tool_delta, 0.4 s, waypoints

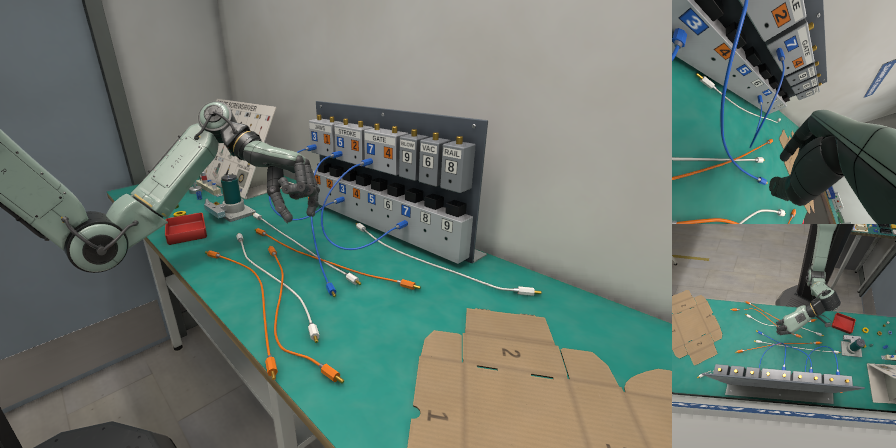R -94 313 771, 19 85 -49, 97 -25 -5, 16, tips 19 31 149, 20 81 150, 8 52 90, -14 48 79. Base. Camera 1194, -2 41 91, 100 5 0

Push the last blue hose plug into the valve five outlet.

R481528563493478474488t501506499i501493499m500500499r500500499 B500500500
